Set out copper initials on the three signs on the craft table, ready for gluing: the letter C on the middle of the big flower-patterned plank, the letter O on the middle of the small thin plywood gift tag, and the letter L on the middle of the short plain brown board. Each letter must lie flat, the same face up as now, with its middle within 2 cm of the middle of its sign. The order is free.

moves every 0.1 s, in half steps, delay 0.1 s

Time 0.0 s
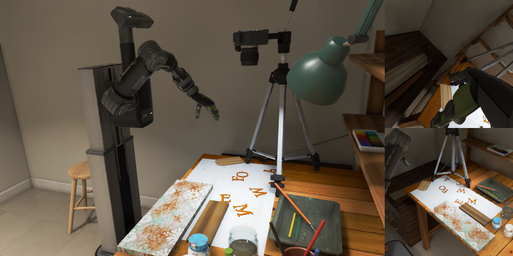C517 R515591594500600500594500465084t516498613i525600610m507602614r489602610l471598591e463514536

hold
Ri499500500m500499500
Ri497500500m499483499r499492502l500498501
Ri494500500m499459487r498467499l501481506
Ri494500499m499451466r499446480l502457498
Ri495500499m500466462r500453457l503449477
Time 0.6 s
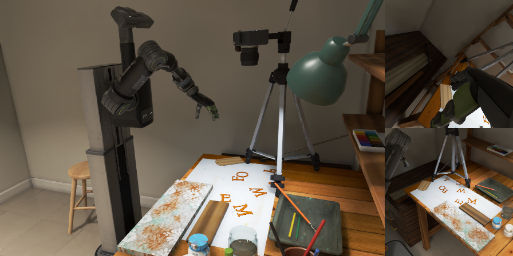C517 R515591594500600500594500465068t516498613i520600609m506565603r487571610l471579596e463514536

Rm500486472r501476455l503464464
Rm501497487
Rm501498494r500501489l500500485
Rm501499495r500500496l501500495
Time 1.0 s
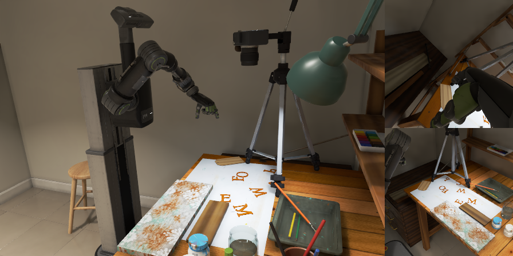C517 R515591594500600500594500465061t516498613i517600609m506550574r488546565l474543561e463514536

R501502496t500504500i499494500l500500497
R509512478t500509499i500486493r500500499l500500498
R519522456500498500500t500511495i501486492
R530534436t501512491i501494495
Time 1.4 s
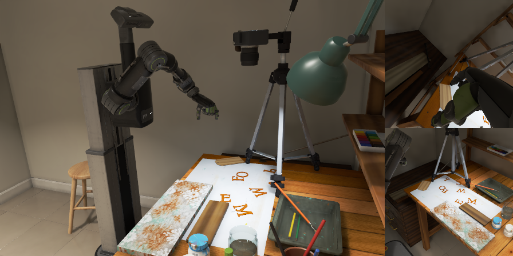C517 R516593592500600500594500465050t516504613i517589607m507550571r488546563l474544559e463514535

R537540421500498500500t502511486i501497494
R540546412500496500500t501510496i500496500l500500499
R541548408t499497502i500500499
R541548408500496500500t500500498i500499498
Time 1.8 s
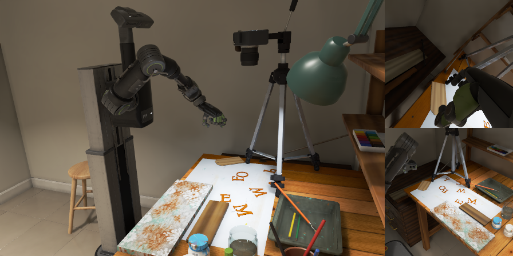C517 R524601576500600500595500468034t518517603i518583601m507550571r488546563l474544558e462517526

R541548408t501506497i501494499m500500499r500500499
R541548408500498500500t500499497i500501499m499500500r500501500
R541548408500498500500t501501497i500501500l500500501
R543548408500496500500t500506499i501494498m500500499r500500499l500500499
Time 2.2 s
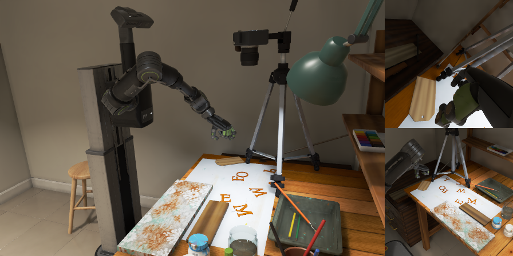C517 R532611557499600501595501469032t518518602i519582600m506550570r488546563l474544557e462523516

R543548408t500500497i500501499m500501500r500500501l500500501
R542546410500496498500t500505499i501495499m500500499r500500499l500500499
R540550412498496498500t501498497i500503498
R535554421t500497499i499503500m500500501r500500501l500500501
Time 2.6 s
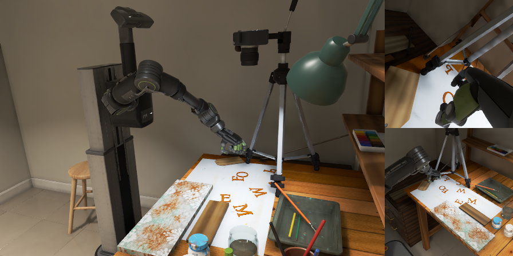C517 R541621538499600501596501472029t518520600i519580599m506550570r488547563l474544557e462530510

R530556436i499504500r500500501l500500501
R520550460
R511540480t500499500i500501500
R503522493
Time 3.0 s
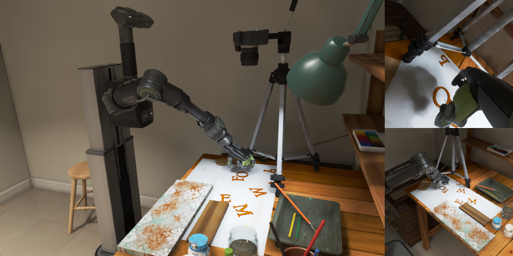C517 R546632527499600500596501473033t518517599i519583598m506550571r488547564l474544558e464537508

hold
R498498502500500500500
hold
hold
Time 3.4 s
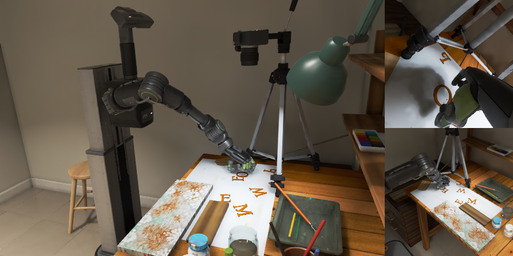C517 R546634526499600500596501473034t518517599i519583598m506550571r488547564l474544558e465540508

hold
hold
hold
R499496504
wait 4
R498504502
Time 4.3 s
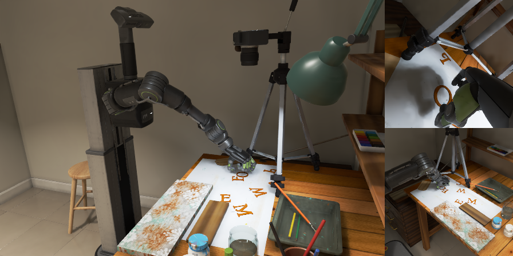C517 R546634526499600500596501473034t518517599i519583598m506550571r488547564l474544558e465539508

R498508502
R498512502
R500512502
R500510502
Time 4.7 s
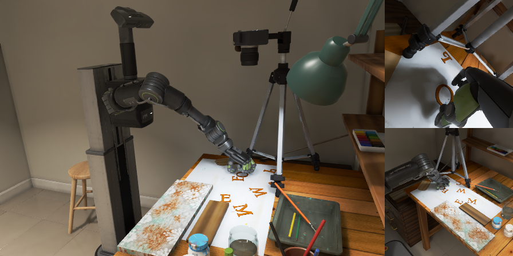C517 R546636526499600500596501473034t518517599i519583598m506550571r488547564l474544558e466540508

R498510502
R498510502
R498510502
R498498502
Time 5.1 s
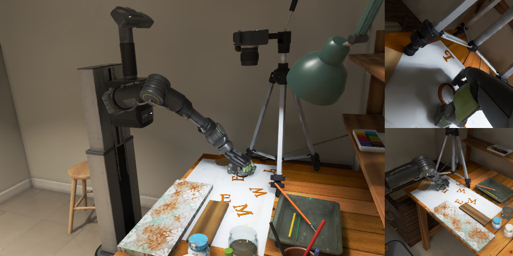C517 R546638526499600500596501473034t518517599i519583598m506550571r488547564l474544558e467542508

hold
hold
hold
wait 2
R500500502
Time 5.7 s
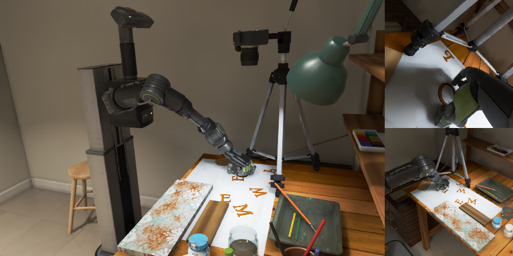C517 R546638526499600500596501473034t518517599i519583598m506550571r488547564l474544558e467542508

R500502502
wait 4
R500504500
hold
R500502502500500500500
hold
Rt500501501
Rt500505499i500495500
Ri501495499
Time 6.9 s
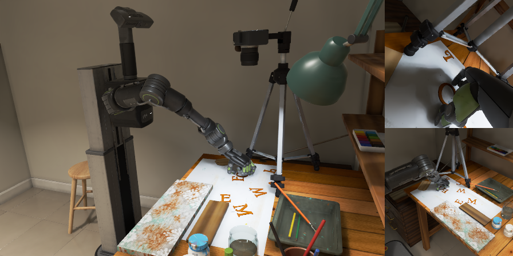C517 R546638526499600500596501473034t518517599i519583598m506550571r488547564l474544558e467542508

hold
R498502500t500504499i500496500
Rt500502499i500498499m500500499
Rt501504499i501495499m500499497r500500498l500500498
Rl501500498
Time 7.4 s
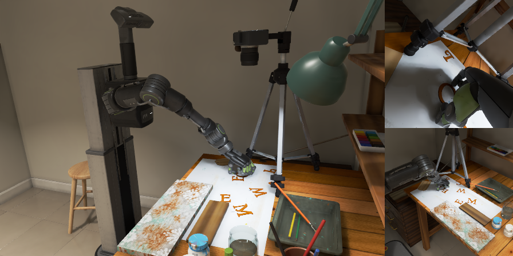C517 R546638526499600500596501473029t518520598i519580598m506550571r488547564l474544558e467542508

Rr500500498
R498502502m500500497r500500498l501500498
hold
hold
R501496504t500504499m500500497r500500498l500500498
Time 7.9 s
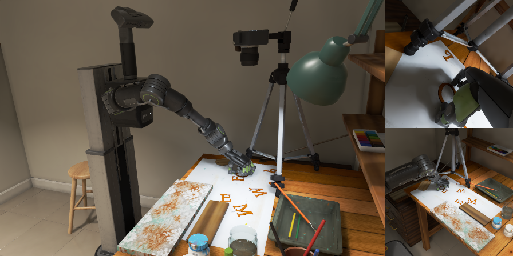C517 R546638526499600500596501473029t519520598i520580597m506549567r488547561l475544555e467542508

R499494506
R500494512
R499496516m500501498r500500498l500500499
R498496523
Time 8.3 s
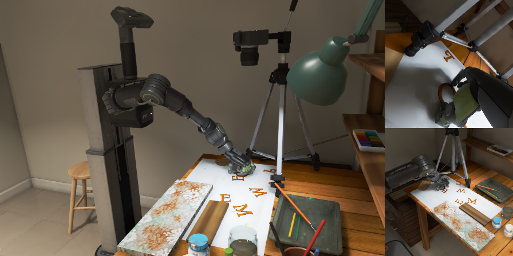C517 R546638528499600500596501473029t519520598i520580597m506550564r488547559l475544553e467542509

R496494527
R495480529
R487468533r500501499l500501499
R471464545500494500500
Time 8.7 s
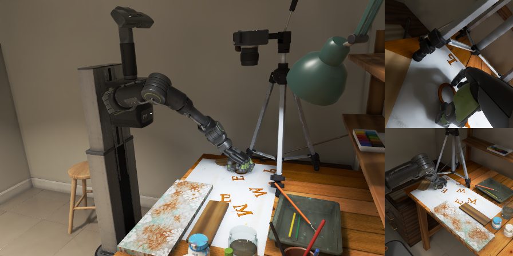C517 R546636532499600500596501473029t519520598i520580597m506551562r488547558l475544553e467541510

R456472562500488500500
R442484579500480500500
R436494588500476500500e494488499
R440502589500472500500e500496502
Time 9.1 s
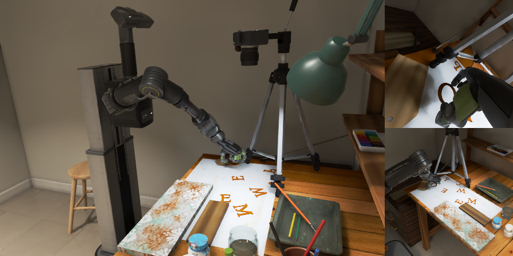C517 R538631543499600500598501480029t518520598i520580597m506551562r488547557l474545552e465535510

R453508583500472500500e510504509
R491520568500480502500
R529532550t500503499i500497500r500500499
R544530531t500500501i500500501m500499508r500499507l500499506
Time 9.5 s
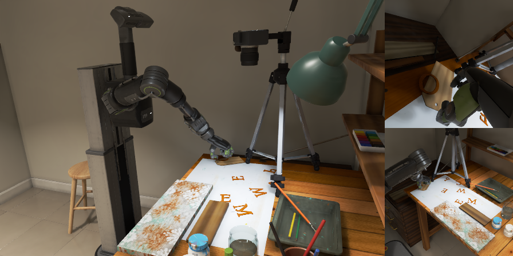C517 R530633559499600500600500497024t519523597i520575597m506551562r488547557l474545552e467536512

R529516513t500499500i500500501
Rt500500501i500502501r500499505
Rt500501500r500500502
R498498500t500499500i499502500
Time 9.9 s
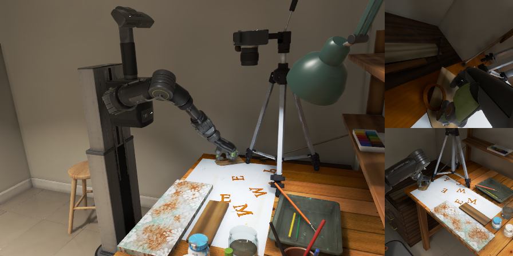C517 R536637563499600500600501498022t519524598i520575598m506549570r488546563l474544558e472539517

R497492505500498500500t500494501i499507500
R495484507500496500500t500492502i499507501
R491480510500488500500i499506501
R489486510500478500500
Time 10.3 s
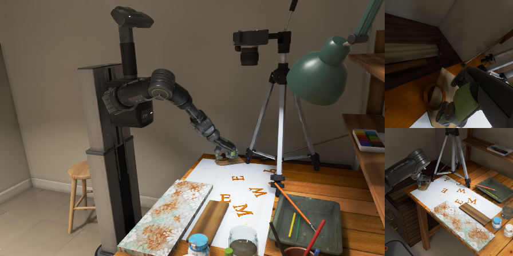C517 R535635564499600500600501500030t519519599i519581598m506550570r488546563l474544558e471537517

R490494512500470500500
R490496512500468498500
R488498514500474498500
R486500514500482500500
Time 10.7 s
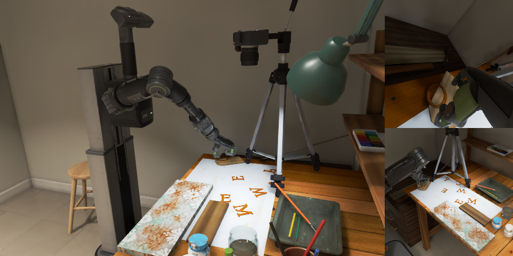C517 R533634565499600500598501517033t519517600i519583599m506550570r488546563l474544558e470536516

R488500510500490500500
hold
hold
hold
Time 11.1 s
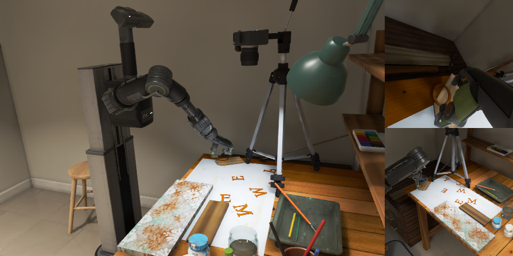C517 R531634567500600500597500526033t519517600i519583599m506550570r488546563l474544558e469535516

R500500502
hold
R499506506
R498516511
R496520511500500502500
R497518507
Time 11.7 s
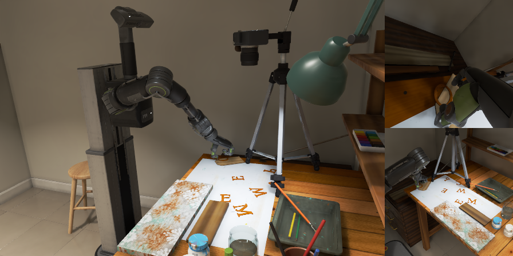C517 R531635568500600500597500526033t519517600i519583599m506550570r488546563l474544558e470537516

R498510502
R500506500
R498506500
Rt499500500
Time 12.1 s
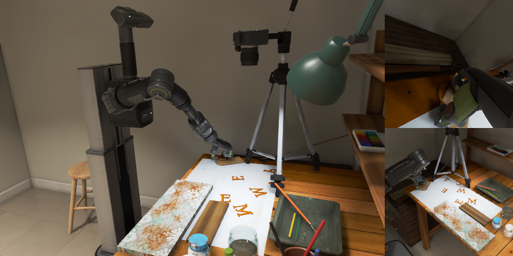C517 R531637569499600500597501526033t519517599i519583598m506550570r488546563l474544558e471538516

hold
hold
Rt500504498i501496499
R498504500t500505498i501495499
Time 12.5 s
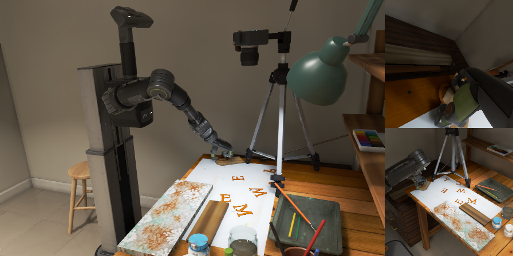C517 R531637569499600500597501526033t518517599i519583598m506550570r488546563l474544558e471539516

R500502500
Rt500505499i500495500
R498502500t500502500i500498500
Rt500505499i500496500m500500498r500500498l500500498
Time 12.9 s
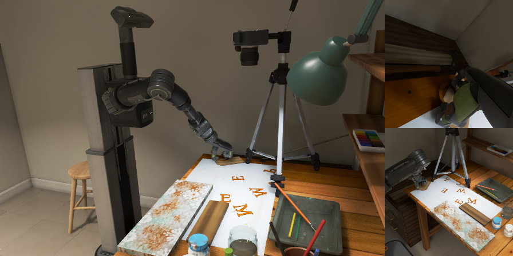C517 R531638569499600500597501526029t518520598i519580597m506550570r488546563l474544558e471539516

Rm500500497
Rr500500498
Rm500500497r500500498l500500498
hold
hold
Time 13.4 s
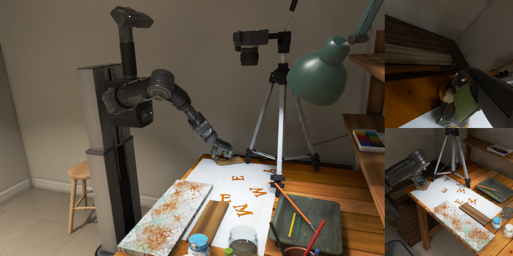C517 R531638569499600500597501526029t518520598i519580597m506550567r488546561l474544555e471539516

R502494498m500500497r500500498l500500498
R505488493
R513484484498506500500
R518488477498512500500t501504499i501495499m500500498r500500498l500501499
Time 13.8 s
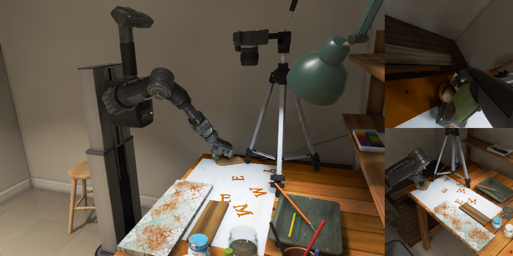C517 R532636567499600500597501525029t518520598i519580598m506550564r488546559l474544553e471537517

R522494474500514500500
R522504476500514500500
R517510483
R509512490
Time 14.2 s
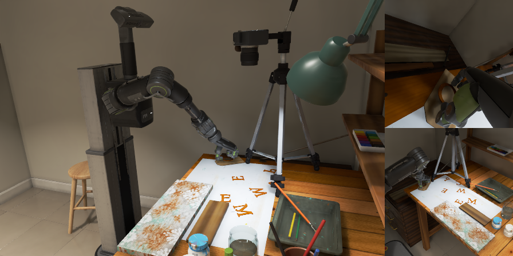C517 R536636563499600500599501517029t518520598i519580598m506550562r488546557l474545553e471536517

R503508495r500501499l500500499
hold
hold
R498500502
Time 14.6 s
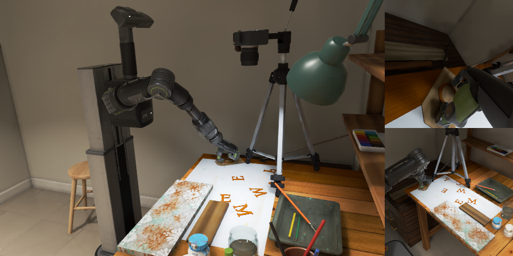C517 R537637561499600500599501516029t518520598i520580598m506550562r488547557l474545552e471538517

hold
hold
hold
R498502502
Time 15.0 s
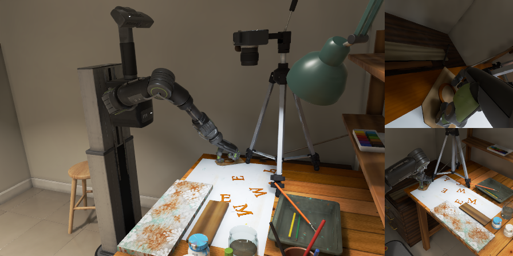C517 R537637562499600500599501516029t518520598i520580598m506550562r488547557l474545552e471538517

hold
hold
hold
R500500500t500502499i500498499
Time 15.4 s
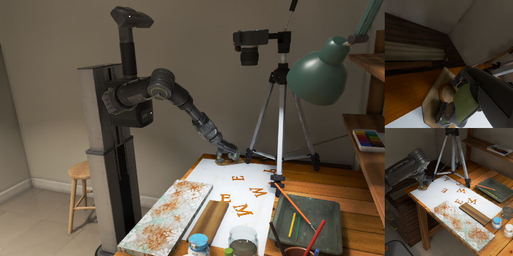C517 R537638562499600500599501516029t519520598i520580598m506550562r488547557l474545552e471538517

Rt500501500i500499500
R500498500t500499500i500501500
R498496500t500498500i500502500
R498494502
